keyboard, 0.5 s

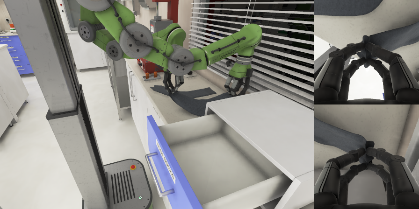R 359 372 689, 0 100 0, 93 0 37, 0, tips 19 -9 144, 18 7 143, -18 8 143, -18 -7 143. L 73 371 747, 0 100 0, 79 0 -61, 0, tips 18 5 146, 18 -10 147, -18 -7 148, -18 8 148. Base. Camera 1367, -1 52 85, 100 2 0

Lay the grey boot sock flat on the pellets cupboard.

R> a42 r1 w98 q1 L> a42 r1 w98
